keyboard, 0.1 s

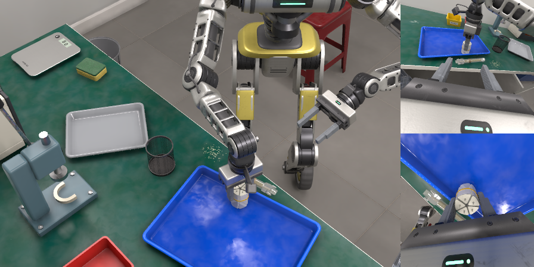R 81 1135 784, 0 100 0, -89 0 -46, 49. L 284 1031 916, -78 34 -52, -55 0 84, 66. Camera 1936, -2 75 66, 100 3 0

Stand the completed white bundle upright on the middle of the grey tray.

R> r15 x4
